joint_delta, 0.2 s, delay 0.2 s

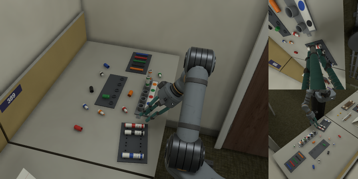R joints 17 49 44 105 32 60 -73, 506 -280 817, 48 36 -80, -57 -57 -59, 31. Torso joints 674. Base. Camera 71 421 1705, 44 -61 -66, -79 -61 3

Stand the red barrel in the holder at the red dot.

R514549552551570559396500 B500500500
